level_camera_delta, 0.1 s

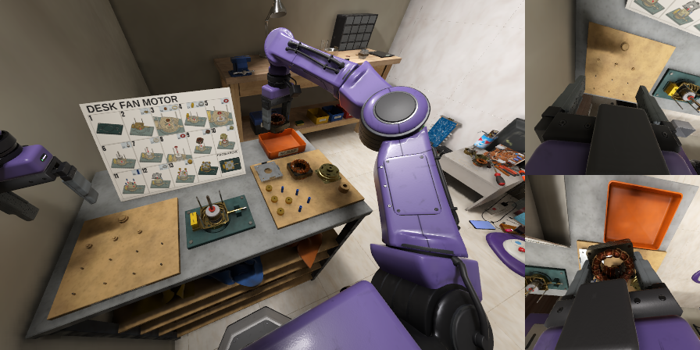R 48 313 565, 0 100 -1, 79 1 62, 73. L -415 300 208, 0 100 0, 92 0 39, 94. Base. Head -23 46. Camera 477, 0 72 70, 100 0 0

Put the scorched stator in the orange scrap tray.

R526522543501527500490 L500500499500500500500 B500500500
